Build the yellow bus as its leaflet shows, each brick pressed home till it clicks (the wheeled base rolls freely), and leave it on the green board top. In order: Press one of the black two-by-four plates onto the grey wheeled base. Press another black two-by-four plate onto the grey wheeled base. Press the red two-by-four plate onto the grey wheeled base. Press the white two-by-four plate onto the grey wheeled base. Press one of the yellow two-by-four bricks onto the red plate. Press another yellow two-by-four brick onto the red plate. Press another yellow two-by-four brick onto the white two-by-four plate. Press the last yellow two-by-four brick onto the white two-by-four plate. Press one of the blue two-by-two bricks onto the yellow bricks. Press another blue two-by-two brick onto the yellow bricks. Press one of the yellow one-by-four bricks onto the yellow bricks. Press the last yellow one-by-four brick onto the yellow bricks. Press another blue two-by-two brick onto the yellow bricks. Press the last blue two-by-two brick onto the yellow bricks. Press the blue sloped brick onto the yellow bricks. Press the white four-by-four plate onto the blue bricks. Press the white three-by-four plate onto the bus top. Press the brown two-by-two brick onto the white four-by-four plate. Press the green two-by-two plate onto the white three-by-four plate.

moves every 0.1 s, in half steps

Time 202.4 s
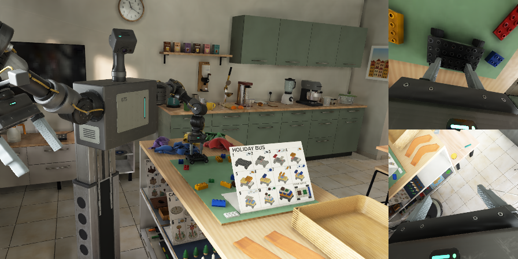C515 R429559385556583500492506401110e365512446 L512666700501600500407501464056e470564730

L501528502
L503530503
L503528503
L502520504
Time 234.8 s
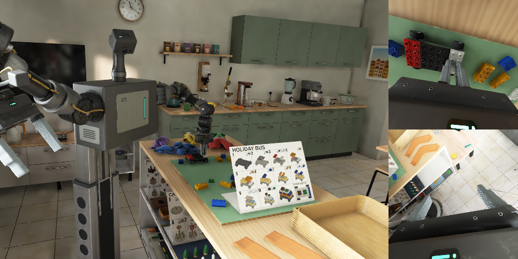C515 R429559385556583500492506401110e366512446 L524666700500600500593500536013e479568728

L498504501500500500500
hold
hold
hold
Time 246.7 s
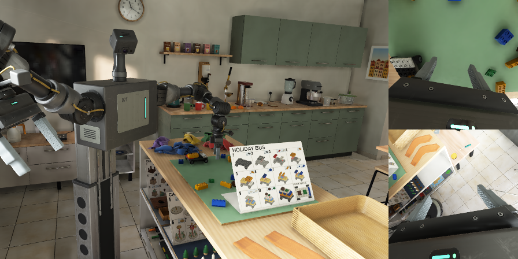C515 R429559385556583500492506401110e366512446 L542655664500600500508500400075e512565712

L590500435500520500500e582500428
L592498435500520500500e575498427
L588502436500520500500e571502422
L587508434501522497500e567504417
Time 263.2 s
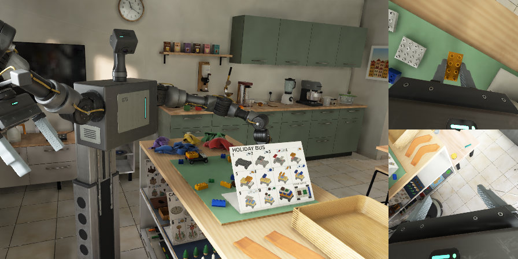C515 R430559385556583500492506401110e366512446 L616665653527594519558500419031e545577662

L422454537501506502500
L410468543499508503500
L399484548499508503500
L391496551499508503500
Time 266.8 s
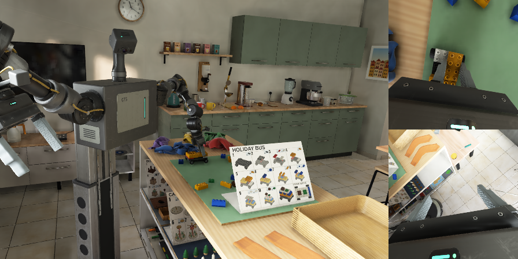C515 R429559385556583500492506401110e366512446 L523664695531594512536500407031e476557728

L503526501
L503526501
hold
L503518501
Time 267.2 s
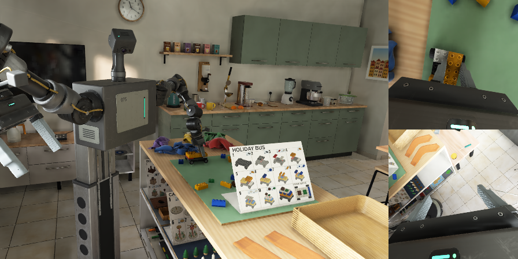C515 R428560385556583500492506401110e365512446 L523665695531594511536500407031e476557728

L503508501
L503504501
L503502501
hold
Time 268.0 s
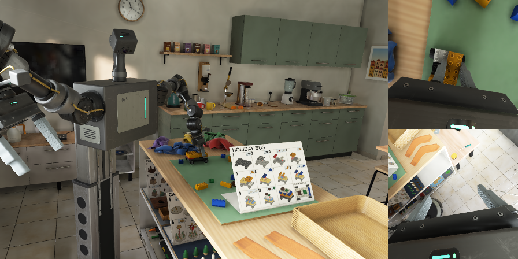C515 R429559385556583500492506401110e366512446 L524665695531594511536500407031e476557728

hold
hold
hold
hold
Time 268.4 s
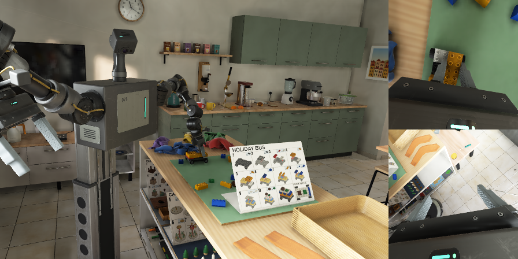C515 R429559385556583500492506401110e366512446 L524665695531594511536500407031e476557728

hold
L500502500500500500510
L500502500500500500508
hold
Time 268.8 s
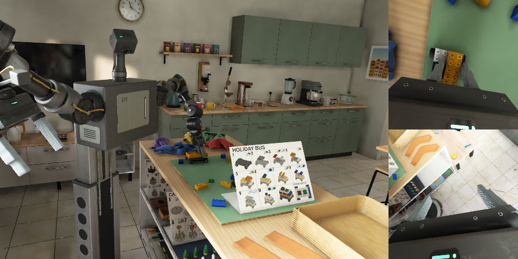C515 R429559385556583500492506401110e366512446 L523665695531594511536500407041e476557728

hold
hold
hold
hold
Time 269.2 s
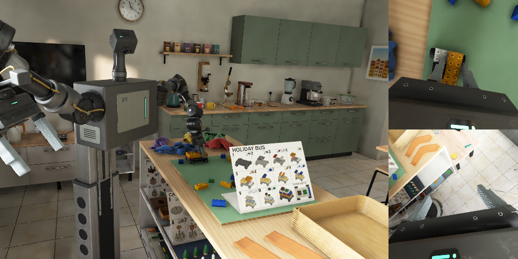C515 R429559385556583500492506401110e366512446 L523665695531594512536500407039e476557728

hold
L500482500e486498504
L501464497e480492504
L503456486499498503500e494492501
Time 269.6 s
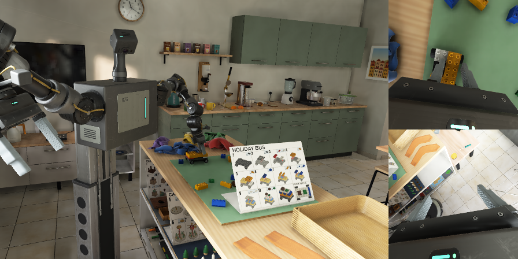C515 R429559385556583500492506401110e366512446 L524660695531595511536500407039e474556729

L503464471499498503504
L509474450497496503500
L513484434496496506500
L516494415495494509500
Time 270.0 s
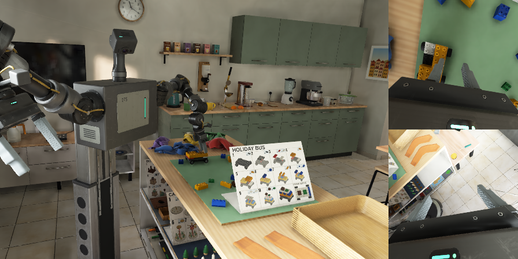C515 R429559385556583500492506401110e366512446 L525655684527596510538499408043e482556727

L518500401495494509500
L520502394495492509500
L516500391496492511500
L514500390496492511500
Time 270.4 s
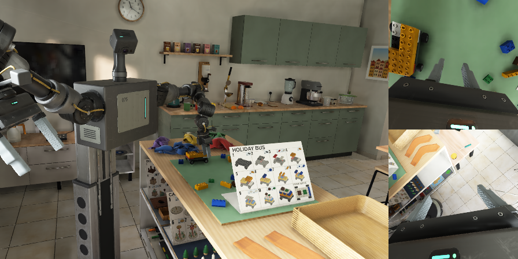C515 R429559385556583500492506401110e366512446 L529655662520598507543498410043e507565715

L510500391495492509500e612536406
L502502393495492509500e606514398
L496500393496492511500e601494390
L487500393496492511500e593480377
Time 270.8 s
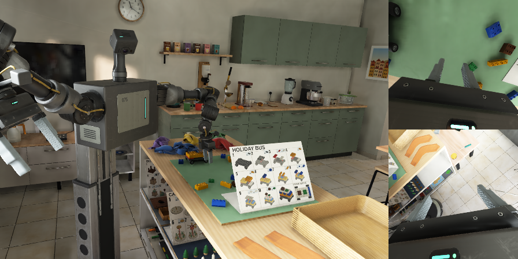C515 R429559385556583500492506401110e366512446 L529655643515599505547498412043e529569695

L480502393495492509500e582472371
L475508395495492509500e570470370
L474516398496492511500e557476369
L475526402496492511500
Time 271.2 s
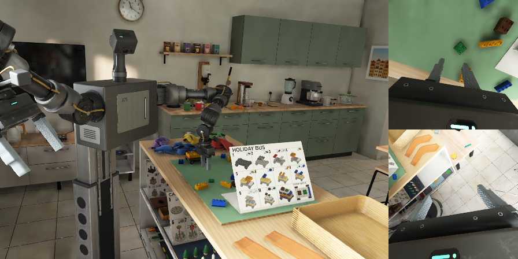C515 R429559385556583500492506401110e366512446 L524658619507600503553499415043e544564668

L476536404496492511500
L475542417495494509500
L481540434497494508500
L486532452496496506500
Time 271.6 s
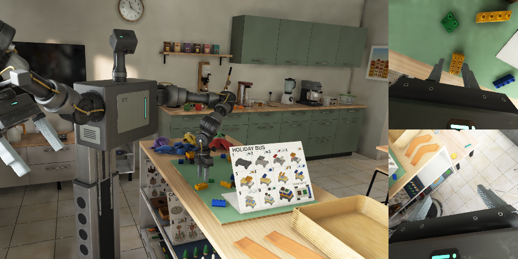C515 R429559385556583500492506401110e366512446 L520666603501600501557500418043e549570650

L491522465497498503500
L494512481
hold
hold
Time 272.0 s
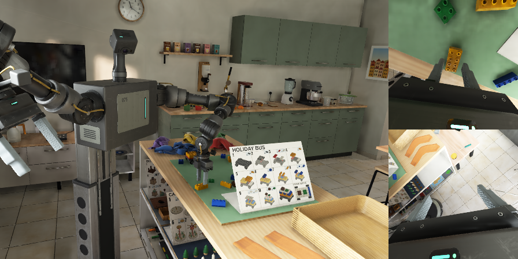C515 R429559385556583500492506401110e366512446 L519668599500600500557500418043e549573645

hold
hold
L500506500
L500510500
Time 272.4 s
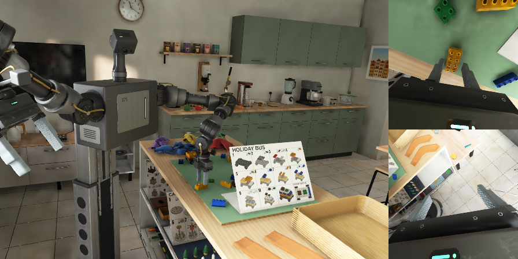C515 R429559385556583500492506401110e366512446 L519669599500600500557500418043e549573645

L498514501
L499514503
L499512503
L500506500
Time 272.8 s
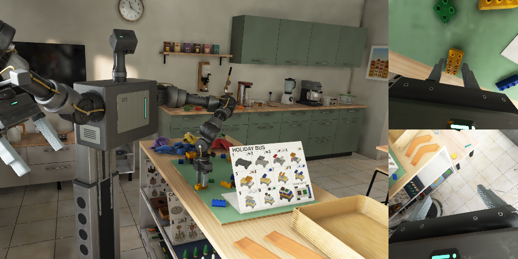C515 R429559385556583500492506401110e366512446 L519671600500600500557500418043e548575645

hold
hold
L500500500500500500460
L500500500500500500460
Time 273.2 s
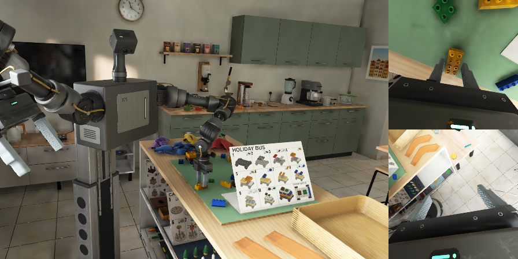C515 R429559385556583500492506401110e366512446 L519671600500600500557500418033e548575645

L500500500500500500460
hold
hold
hold
L500462500e504468500
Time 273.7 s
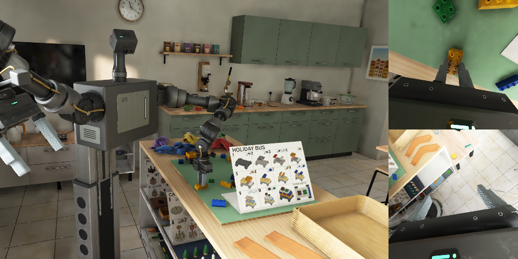C515 R429559385556583500492506401110e366512446 L519671600500600500557500418024e548575645

L499426503e508436503
L500416515
L499430533501502502500
L501448554501504502500e491452560
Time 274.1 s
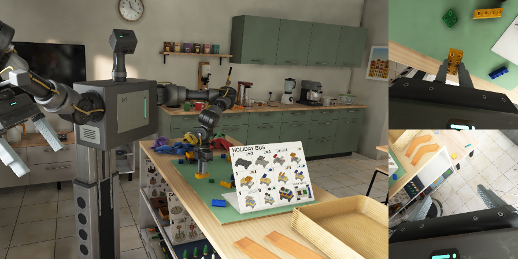C515 R429559385556583500492506401110e366512446 L519657602500600500557500418024e549563649

L502464571500504500500e486452574
L502482591500506500500e475470600
L502492606500508500500e460492626
L500500613500508500500e444506644
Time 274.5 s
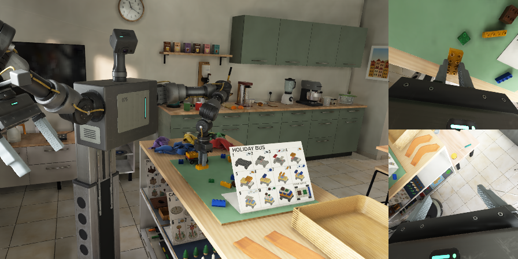C515 R429559385556583500492506401110e366512446 L519652620500600500553499415024e544557669

L500500613500506500500
L500500613502506499500
L500500613502508499500
L500500611500508500500
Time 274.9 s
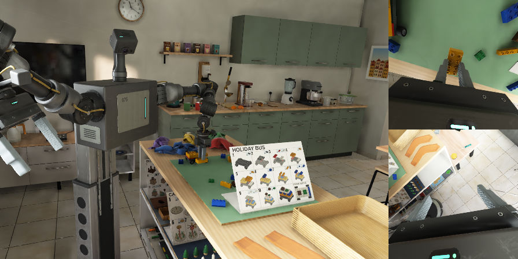C515 R429559385556583500492506401110e366512446 L519652646500600499548499412024e526560698

L502500612500508500500
L502500612502508499500
L500502613502508499500
L501502610502508499500e383508563
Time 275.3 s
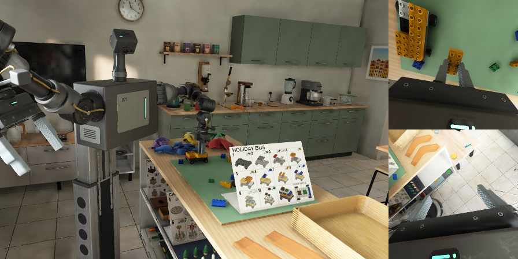C515 R429559385556583500492506401110e366512446 L519652669500600499543499410024e499566720

L502500612500508500500e392486548
L501502615502508499500e408468535
Re498498501 L501506610502508499500e423460524
L502510597502506499500e445462515
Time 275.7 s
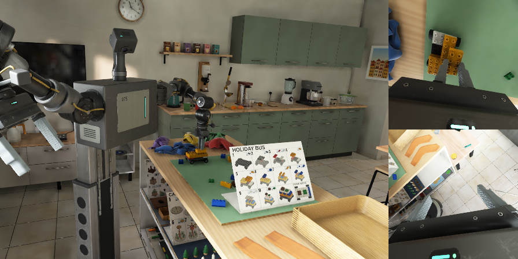C515 R429559385556583500492506401110e365512445 L520653691500600500538500408024e479561728

L502510580502506499500
L504508559
L503508542500504500500
L501506523500502500500
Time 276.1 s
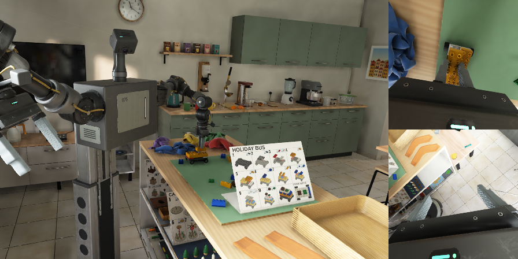C515 R429559385556583500492506401110e366512446 L520654702500600500536500407024e473558729

L499502509
hold
hold
hold
L499506498
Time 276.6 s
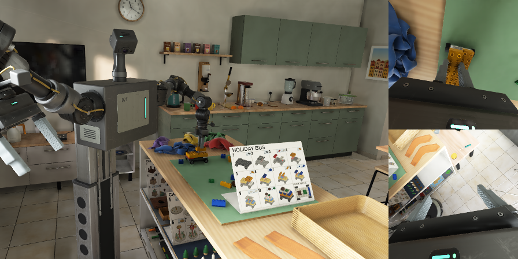C515 R429559385556583500492506401110e366512446 L520655703500600500536500407024e473558729

L499512498
L499520498
L499524498
L499520498
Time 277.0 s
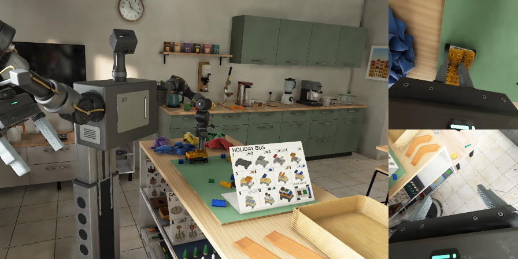C515 R429559385556583500492506401110e366512446 L520658703500600500536500407024e474558729

L498514496
L498510496
L499508498
L501506502
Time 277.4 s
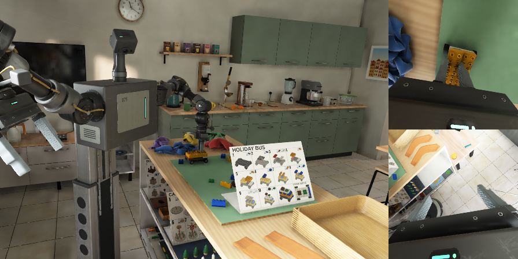C515 R429559385556583500492506401110e366512446 L519661702500600500536500407024e476559729

L501506502
L500506500
hold
hold
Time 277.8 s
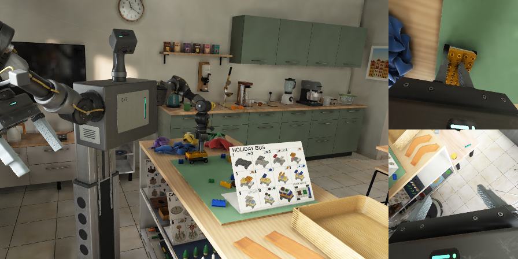C515 R429559385556583500492506401110e366512446 L520661702500600500536500407024e475559729

hold
hold
L500504500
L500502500500500500510
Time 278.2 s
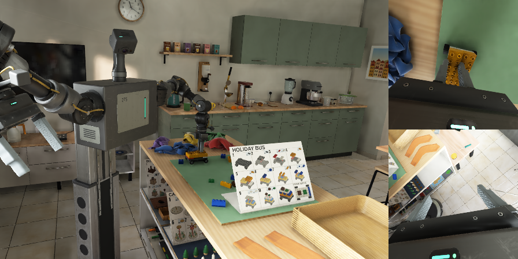C515 R429559385556583500492506401110e366512446 L520661702500600500536500407024e475559729

L500502500500500500508
hold
hold
L502500499
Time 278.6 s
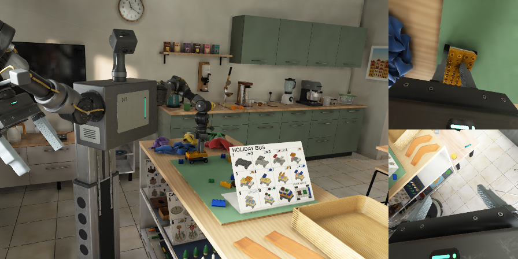C515 R429559385556583500492506401110e366512446 L519661702500600500536500407032e475558729

L502492499
L500482500
hold
L496494502
